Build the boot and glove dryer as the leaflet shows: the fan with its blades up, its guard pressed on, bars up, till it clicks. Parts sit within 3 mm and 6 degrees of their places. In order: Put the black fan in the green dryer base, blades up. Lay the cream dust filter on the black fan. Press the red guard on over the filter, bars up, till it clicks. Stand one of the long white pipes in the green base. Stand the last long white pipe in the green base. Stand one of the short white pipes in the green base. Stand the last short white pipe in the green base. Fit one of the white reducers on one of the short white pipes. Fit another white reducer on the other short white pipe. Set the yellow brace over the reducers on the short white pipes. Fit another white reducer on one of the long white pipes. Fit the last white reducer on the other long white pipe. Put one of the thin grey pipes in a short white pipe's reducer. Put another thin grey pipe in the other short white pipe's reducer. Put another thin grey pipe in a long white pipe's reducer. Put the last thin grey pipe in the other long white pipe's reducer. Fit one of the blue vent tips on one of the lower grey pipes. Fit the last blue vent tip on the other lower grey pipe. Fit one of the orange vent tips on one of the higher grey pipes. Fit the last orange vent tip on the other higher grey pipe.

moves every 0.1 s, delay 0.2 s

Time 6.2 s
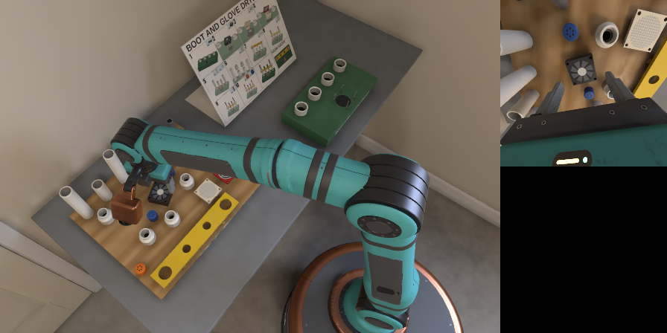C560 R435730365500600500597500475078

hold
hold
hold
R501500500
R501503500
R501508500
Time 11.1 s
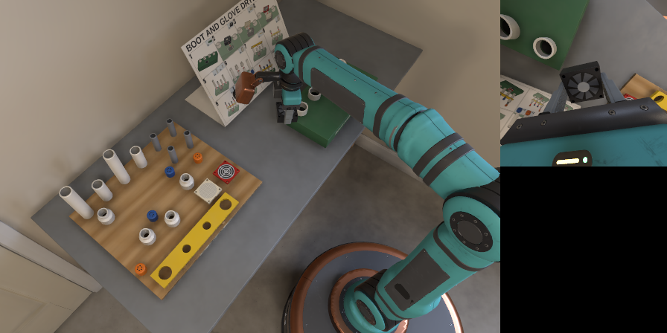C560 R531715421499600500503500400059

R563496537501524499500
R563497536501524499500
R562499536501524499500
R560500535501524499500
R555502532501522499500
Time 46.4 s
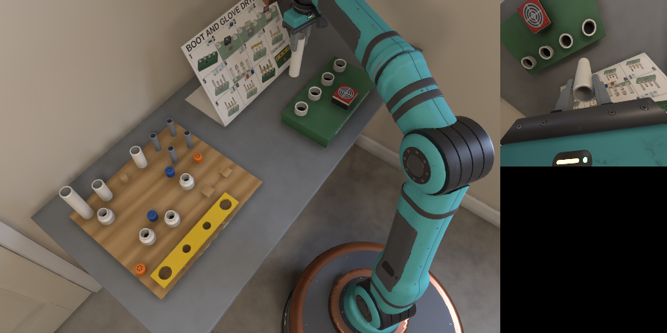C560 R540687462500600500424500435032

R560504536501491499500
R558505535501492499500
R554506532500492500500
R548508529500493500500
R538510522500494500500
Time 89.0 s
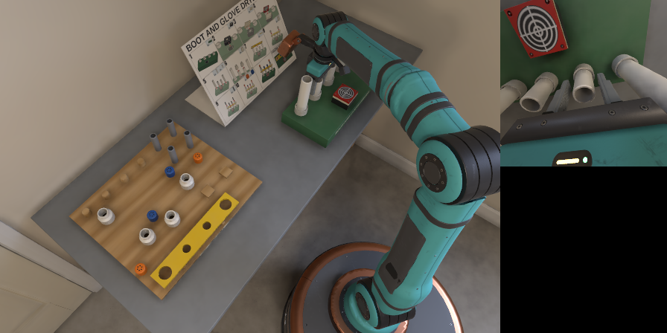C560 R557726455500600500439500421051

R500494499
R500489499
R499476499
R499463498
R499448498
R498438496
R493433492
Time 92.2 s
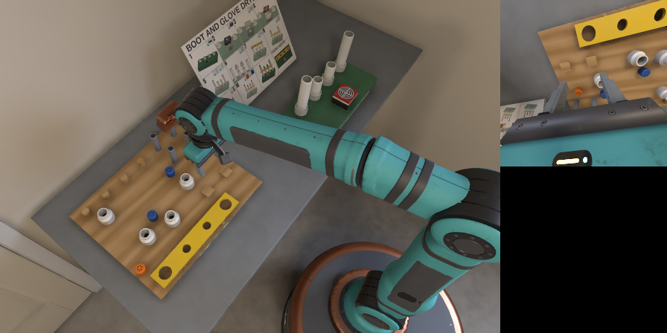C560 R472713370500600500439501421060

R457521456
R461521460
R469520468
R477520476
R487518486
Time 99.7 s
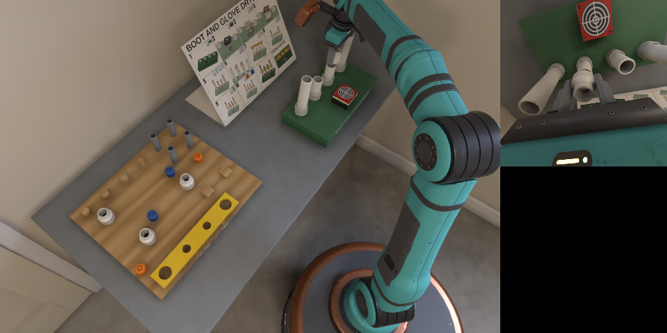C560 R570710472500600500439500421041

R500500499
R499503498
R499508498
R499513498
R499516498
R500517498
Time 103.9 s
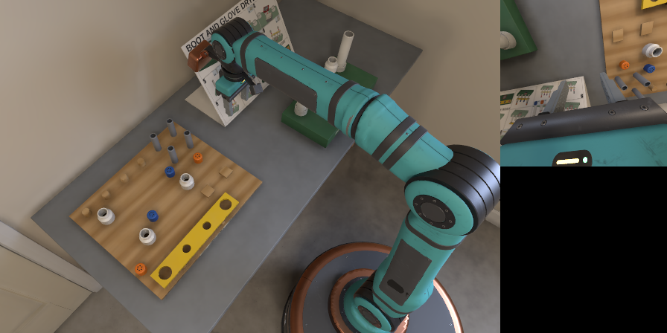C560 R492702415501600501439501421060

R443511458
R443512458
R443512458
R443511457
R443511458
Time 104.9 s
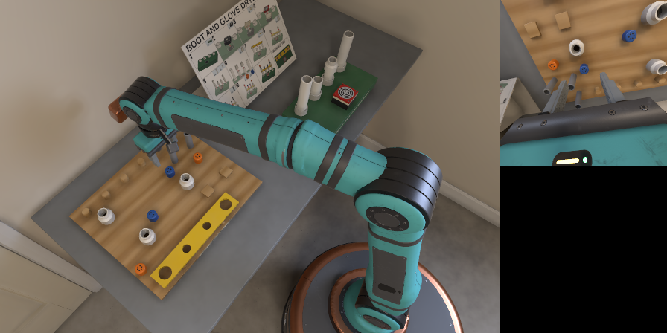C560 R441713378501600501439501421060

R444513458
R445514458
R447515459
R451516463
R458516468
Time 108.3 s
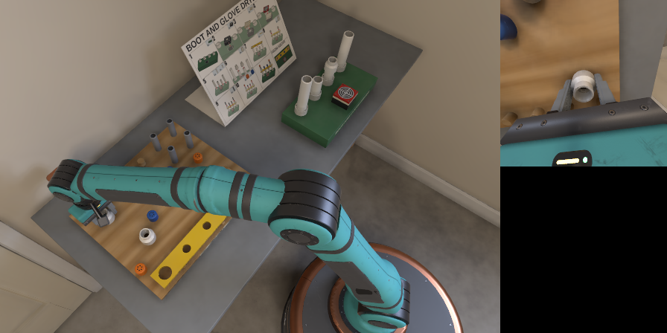C560 R398745347500600500439500421040

R502484501
R507472504
R515462509
R528456518
R540457527
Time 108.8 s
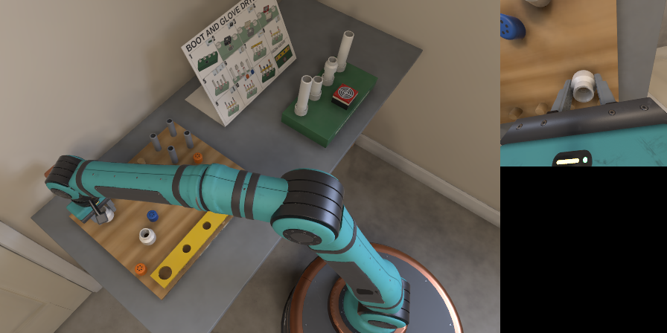C560 R398740347500600500439500421040

R550465534
R554472537
R557479538
R558482539
R559483539
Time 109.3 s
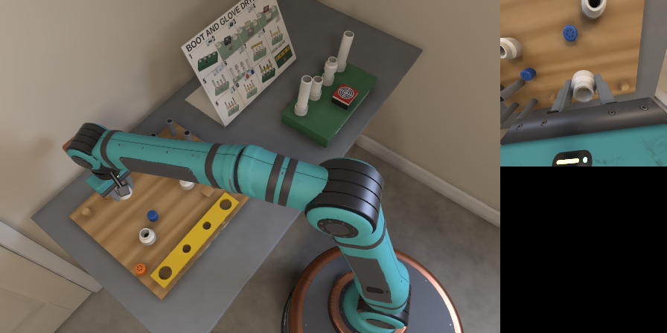C560 R416725360500600500439500421040

R559483539
R559483539
R558484539
R558484539
R558484539
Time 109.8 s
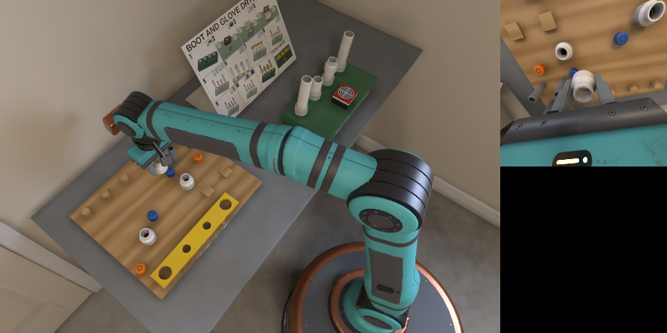C560 R441718376500600500439500421040

R559483539
R559484539
R559483539
R558484539
R558484539
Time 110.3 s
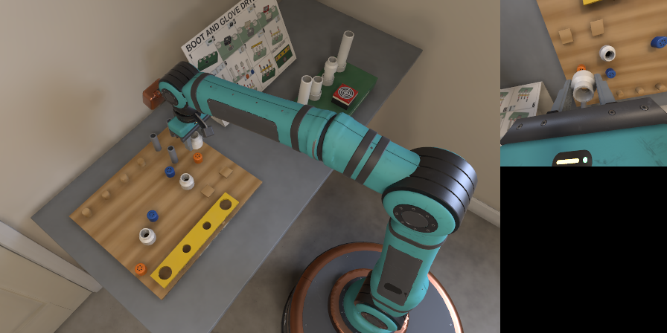C560 R465712393500600500439500421040

R558484539
R558484539
R558483539
R558484539
R558484539
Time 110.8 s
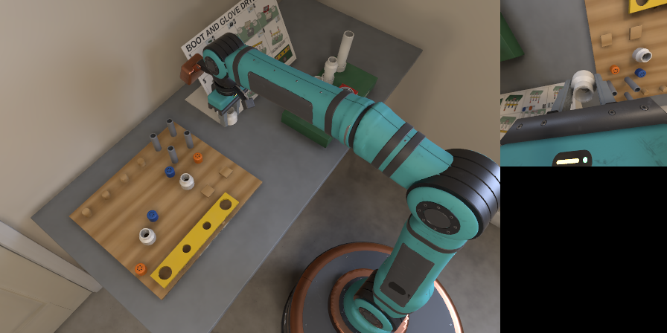C560 R489706409500600500439500421040

R558484539
R558484539
R558484539
R558484539
R558484539
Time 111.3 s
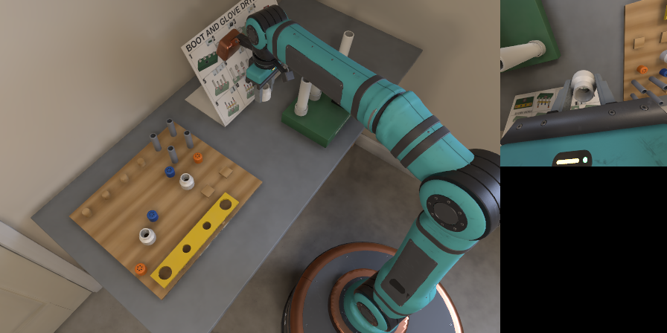C560 R514699426500600500439500421040

R558485539
R558486539
R558491539
R555499538
R550511534
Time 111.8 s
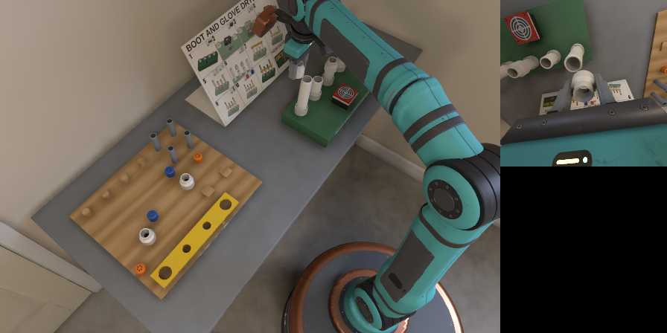C560 R538694442500600500439500421040

R538525526
R526534517
R513536508
R505532502
R501523499
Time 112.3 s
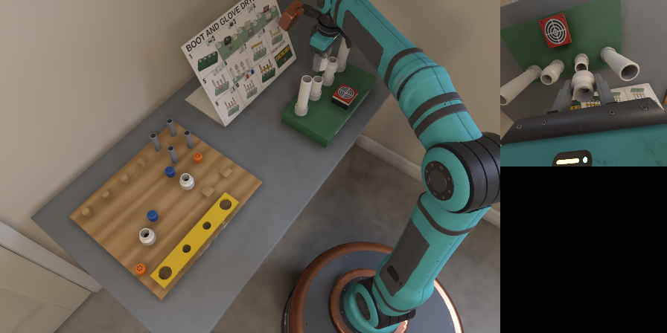C560 R556702455500600500439500421040

R500514498
R500506499
hold
hold
hold
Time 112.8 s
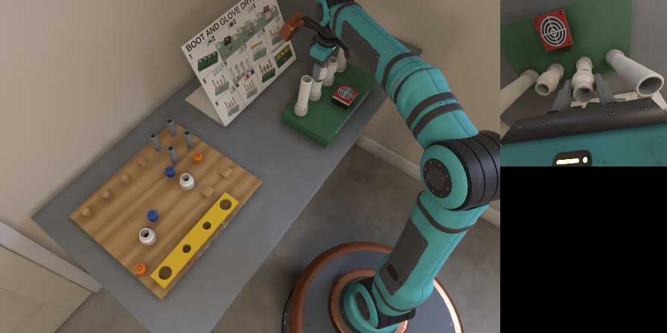C560 R557710455500600500439500421040

hold
R499501498
R499505498
R499511498
R500515498
R500517499
R500517499
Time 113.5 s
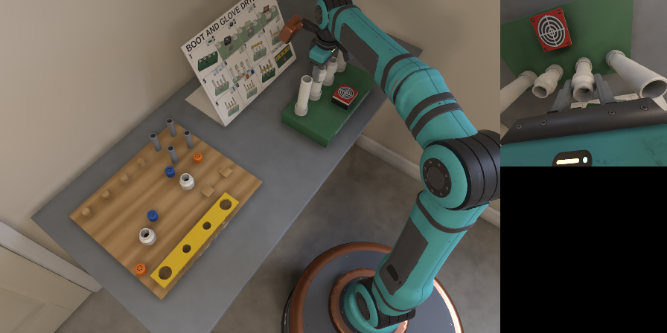C560 R556713455500600500439500421040

R500515499
R500512498
R500507498
R500503498
hold
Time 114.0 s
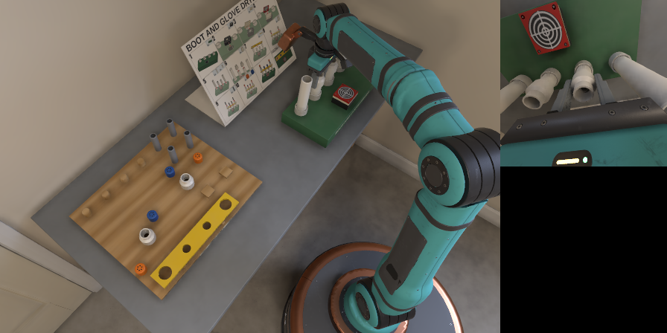C560 R556720455500600500439500421040

hold
R499500499500500500520
hold
R500499499
hold
R500496499
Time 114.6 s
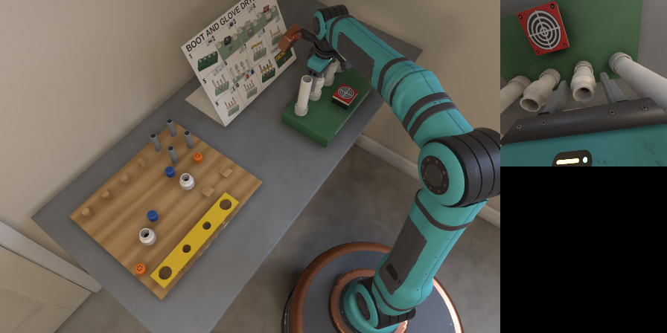C560 R556721455500600500439500421060

R500492499
R500484499
R500471498
R499457498500499500500
R497444496
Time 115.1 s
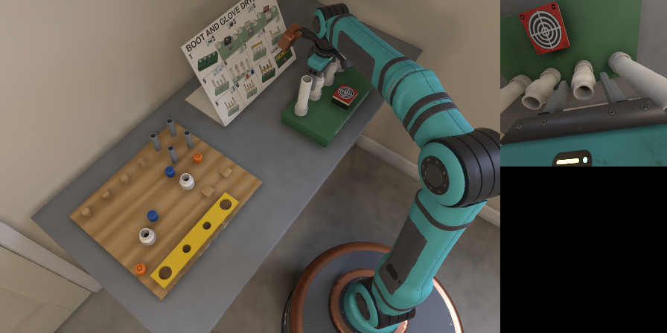C560 R556719455500600500439500421060

R494438491500497500510
R486440480500493500500
R477448468500489500500
R468462456500485500500
R463476449500482500500
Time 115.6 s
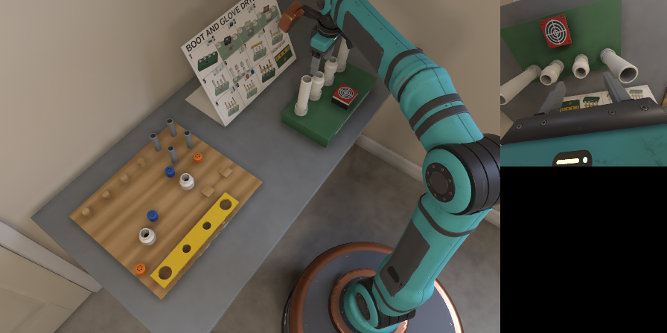C560 R555697453500600500441500419070

R460490445500480500500
R459500444499480500500
R459508443499480500500
R459513444499480501500
R460516444500480501500
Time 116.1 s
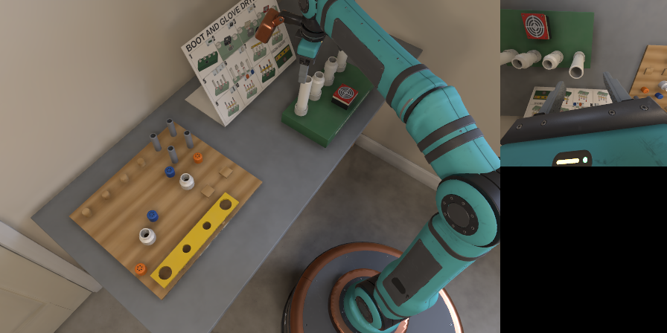C560 R540687432501600500464501407070

R460517445500480501500
R460519445500481501500
R460520445499481501500
R460520445499481500500
R460520445499480500500
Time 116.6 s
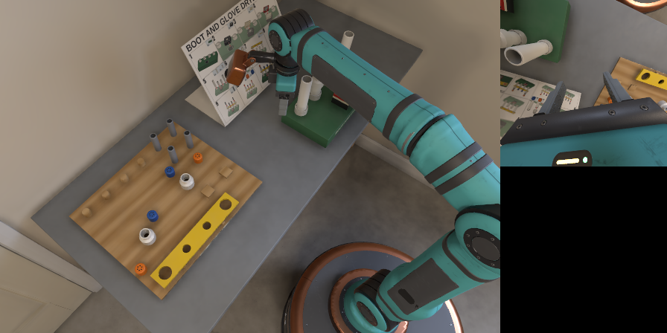C560 R522694409500600501493501400070

R460520445500480501500
R461520445499480501500
R461520445499481501500
R460521445499481500500
R460521445499481501500
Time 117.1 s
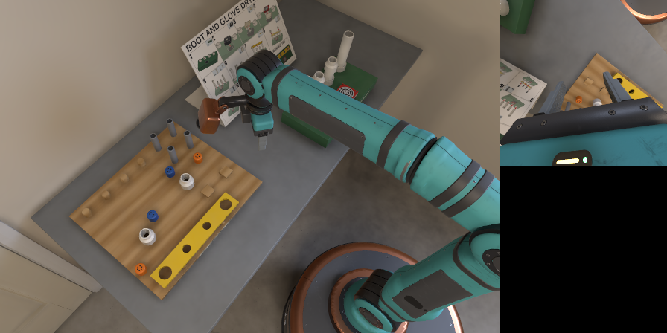C560 R505702387500600501521500402070

R460521445500481501500
R461521446499481501500
R461522446499481500500
R461524446499480500500
R461525447499481500500
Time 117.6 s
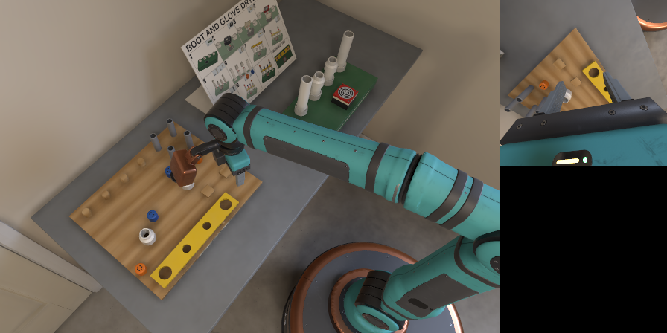C560 R489711364500600501547500412070

R462527448499481501500
R464528451499483501500
R469529456499484501500
R475529464500487501500
R482529474500491501500
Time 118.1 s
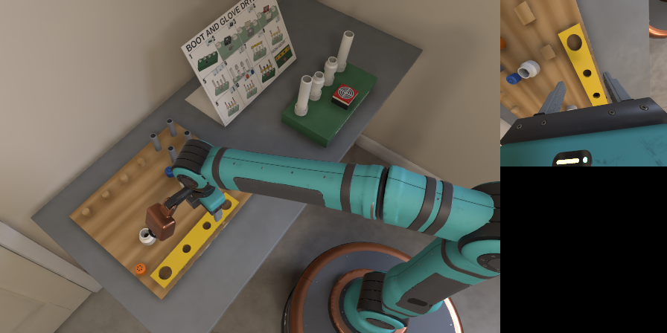C560 R472722342501600500570500429070

R488525483499494501500
R494519491499497500500
R498513497
hold
hold
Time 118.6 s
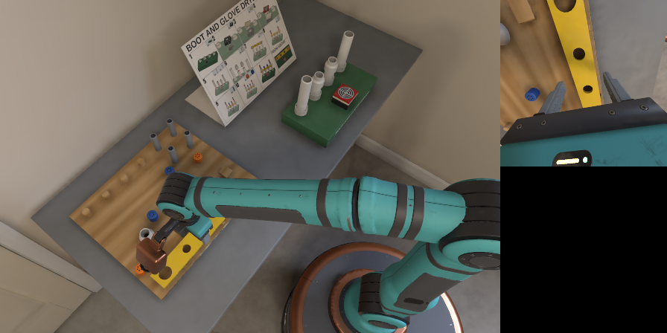C560 R464733331500600500579500439070

hold
hold
R502502500
R502506500
R502513500
R502517500500500501500
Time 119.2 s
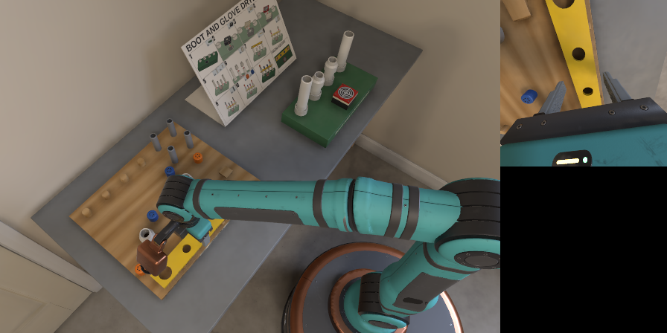C560 R464736331501600500579499439070

R502517500
R502514500
hold
R501503500
hold
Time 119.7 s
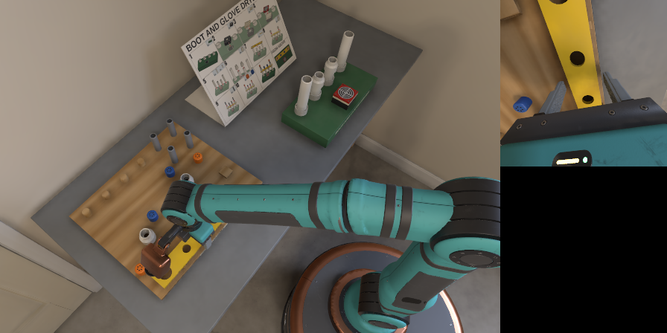C560 R464742331500600500579500439070

hold
hold
R501499500500500500474
hold
hold
hold
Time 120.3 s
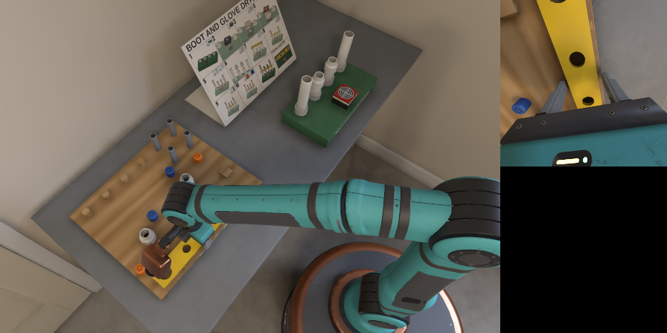C560 R464743331500600500579500439055

R501498500
hold
R501496500500500500490
R501492500
R501484500
R503471502
R506459506
R513449515
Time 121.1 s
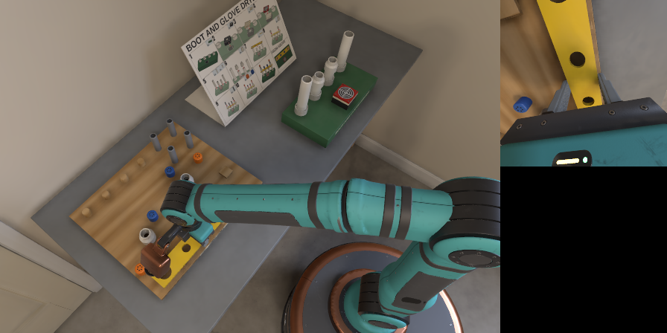C560 R464741331500600500579500439051

R520446526
R528449536
R532455543
R536463547501501500500
R538468550
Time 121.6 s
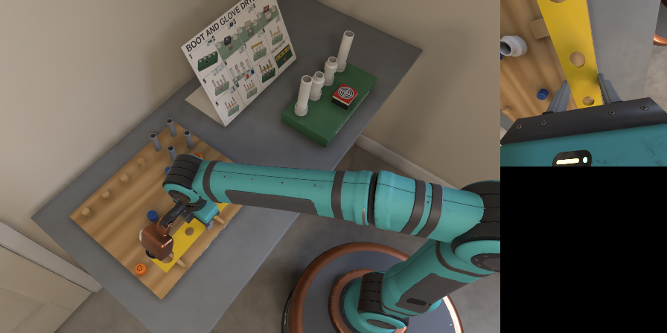C560 R470722338500600499579500439051

R540472552
R541475553
R541478554
R541480555
R542481555
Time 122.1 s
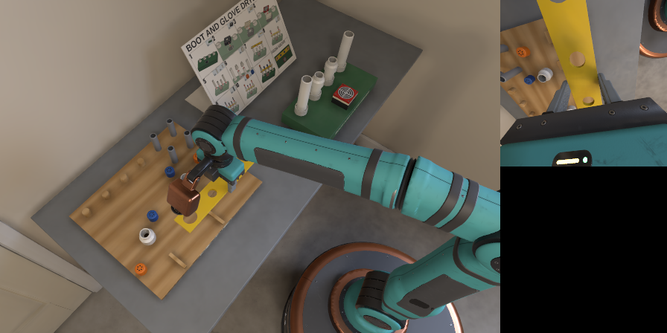C560 R485708359499600499579500438051

R542482555
R542482555
R542483555
R542483555
R542483555
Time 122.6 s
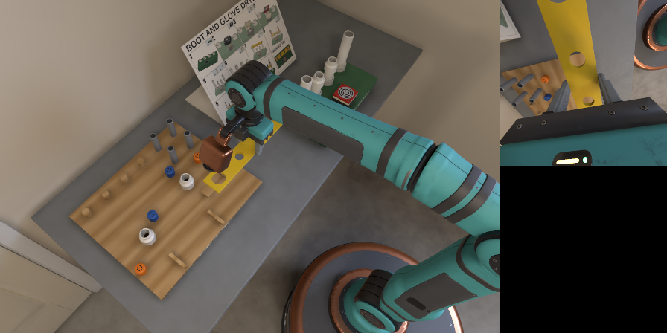C560 R502700382499600499579500438051

R541482556
R541483556
R542483555
R542483555
R541483555
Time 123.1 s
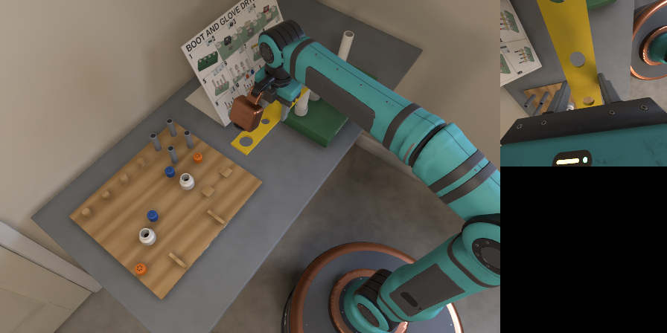C560 R520693405499600499579500438051

R541483556
R541484556
R542486556
R542488556
R542490556
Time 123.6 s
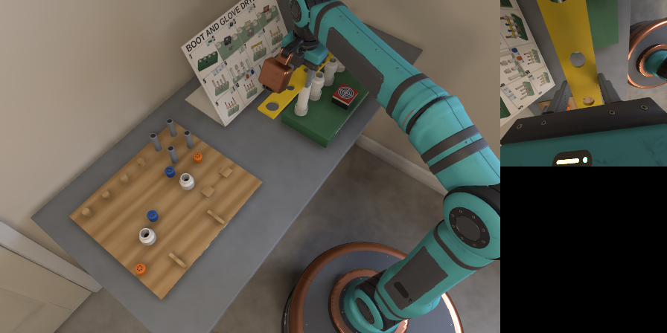C560 R537686429499600500579500438051

R541495556
R540501553
R536509547
R529516538
R519522526
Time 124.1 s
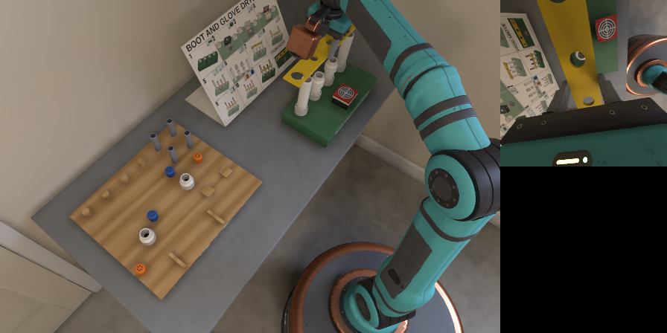C560 R554683452499600500579500438051

R511523514
R504520505
R502513501
R500506499
hold
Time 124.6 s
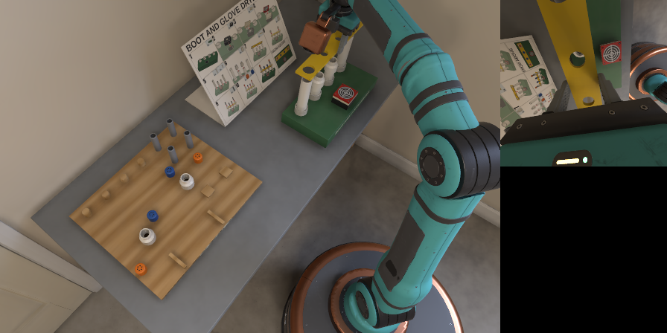C560 R563692463500600500579500438051

R500499499500499500500
hold
hold
hold
hold
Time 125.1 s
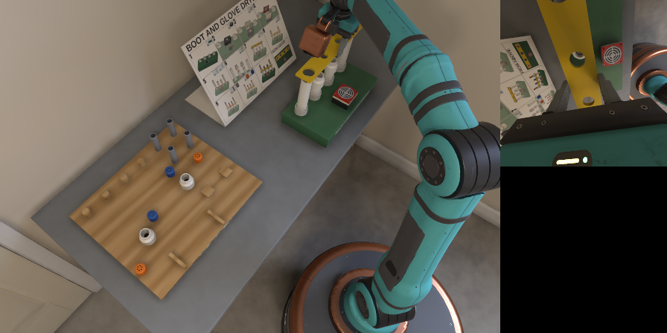C560 R563693464500600500579500439051

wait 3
R499500498
R499504498
R499509498
R500514498
R500517498
R500518499
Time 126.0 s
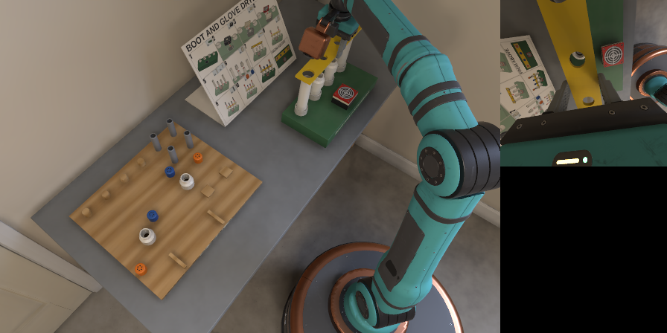C560 R563696464500600500579500439051

R499518499
R500518499
R500518499
R500518498
R500517498
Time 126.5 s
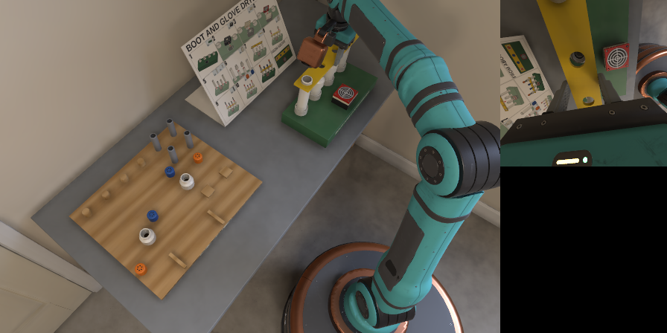C560 R563704464500600500579500439051

R499514499
R500510499
R500505499
R500501499
hold
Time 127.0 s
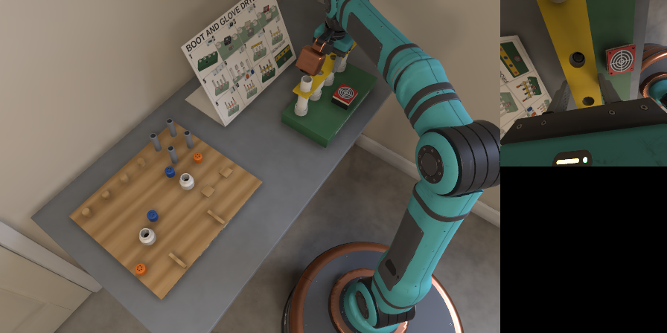C560 R563711464500600500579500439051

hold
R500500499500500500519
hold
hold
hold
R500496498
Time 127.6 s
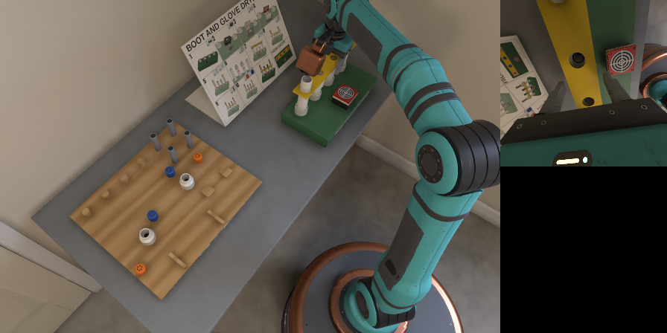C560 R563711464500600500579500439069

R499492498
R498483497501501500500
R494471494501502500500
R486462488500505500490
R473460477500509500500
R460466467500513500500
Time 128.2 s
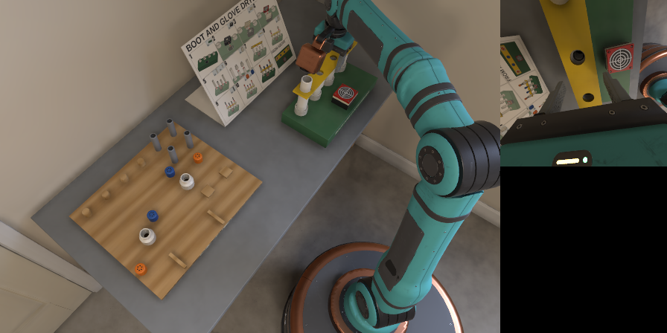C560 R562707463500600500579500438070

R451477459500517500500
R447486455500518500500
R445495454500519500500
R444501453500519500500
R444505453500519501500
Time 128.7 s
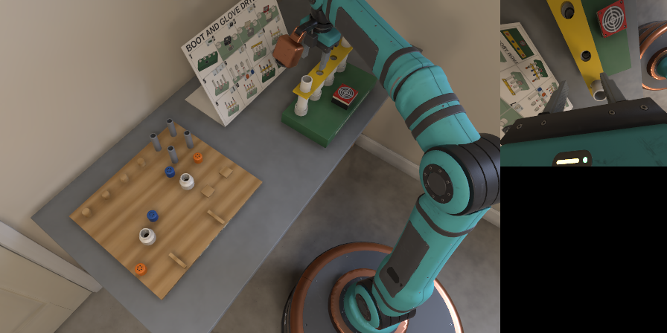C560 R547694450500600500566500425060

R444508453500519501500
R445510454500519501500
R445511453500519500500
R445512454500519501500
R445512454500519501500
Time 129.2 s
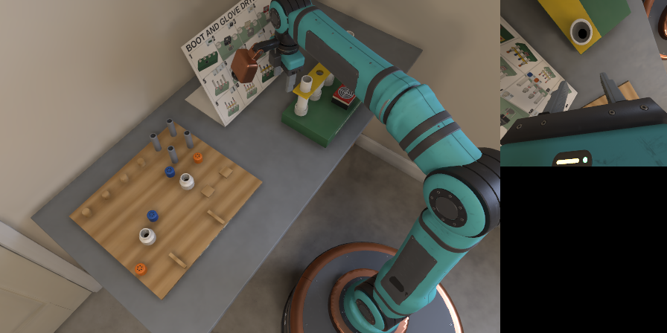C560 R523696431501600501542500409060

R445512454500519501500
R445511454499519501500
R445512454499519501500
R445513454500519501500
R445514455500518500500
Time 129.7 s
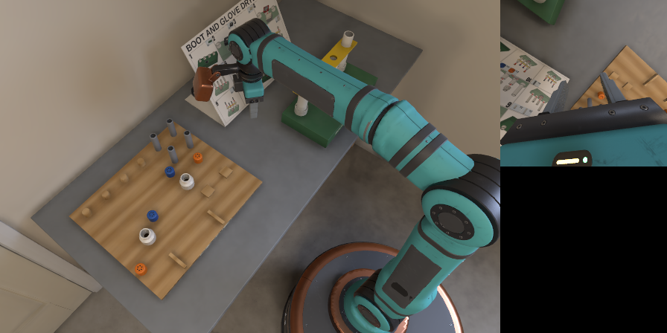C560 R500702412501600501515500401060

R445515455500518500500
R446517456499518501500
R447520456500519501500
R449524457500518501500
R452529460500517501500
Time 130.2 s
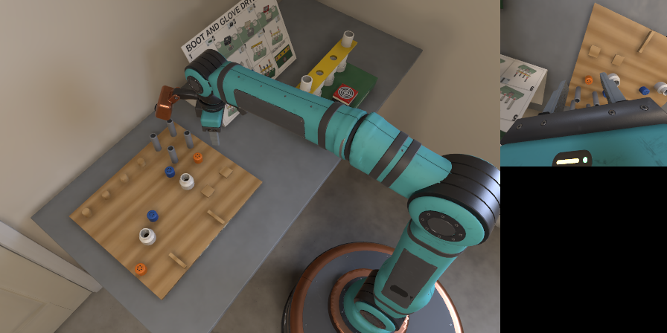C560 R476708393501600500488500401060

R459532465499514501500
R468534473499511501500
R479533482500507501500
R488529489500504500500
R495522495500502500500
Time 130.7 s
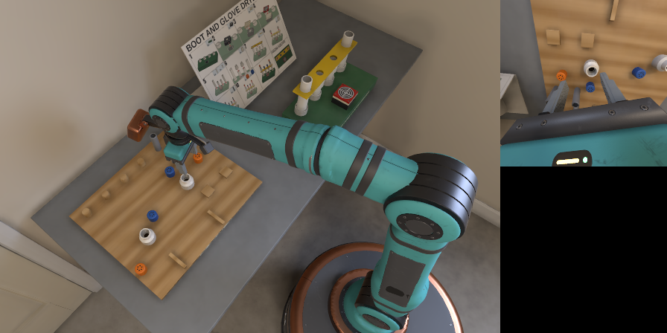C560 R457720377501600500465500406060

R499514498
hold
R502501500500500501500
hold
hold
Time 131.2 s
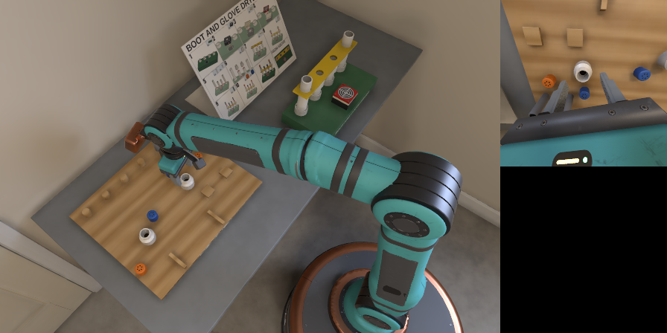C560 R453730375501600500461500408060

R501499499
R501502500
R501507500
R502517501
R502527501
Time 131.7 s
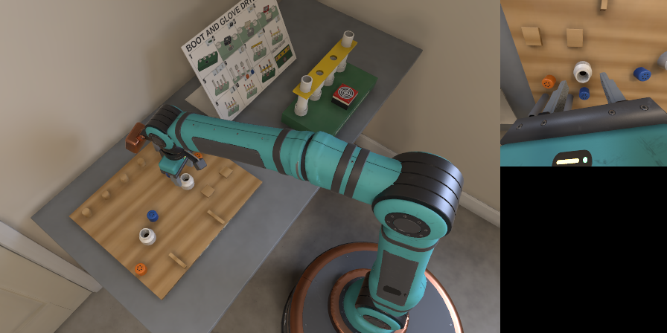C560 R453730375500600500461500408060

R502531501
R501530500
R501523500
R501516500
R502508500
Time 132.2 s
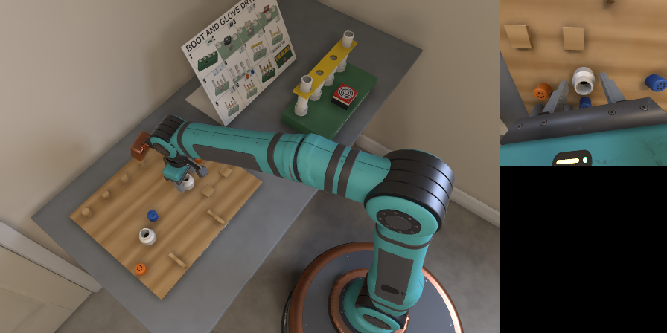C560 R453742375500600500461500408060

R501503500
hold
hold
hold
R501498499500500500474
hold
